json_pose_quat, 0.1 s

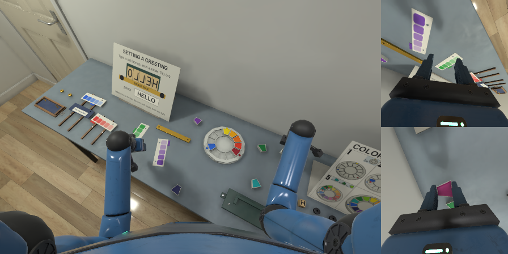R 466 -442 82, 11 -22 -97, -84 50 -21, 36. L 467 236 109, 36 2 -93, -11 99 -2, 53. Base. Head 0 57. Camera 99 0 848, 54 0 -84, 0 -100 0
{"right": {"position": [0.466, -0.442, 0.082], "rotation": [0.009, 0.483, -0.867, 0.124], "gripper": 0.036}, "left": {"position": [0.467, 0.236, 0.109], "rotation": [0.185, -0.056, 0.981, -0.001], "gripper": 0.053}, "base": [0.000, 0.000, 0.000], "head": [0.000, 0.995]}

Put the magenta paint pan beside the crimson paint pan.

{"right": {"position": [0.470, -0.381, 0.081], "rotation": [-0.012, 0.568, -0.812, 0.133], "gripper": 0.026}, "left": {"position": [0.468, 0.236, 0.109]}, "head": [0.001, 0.996]}
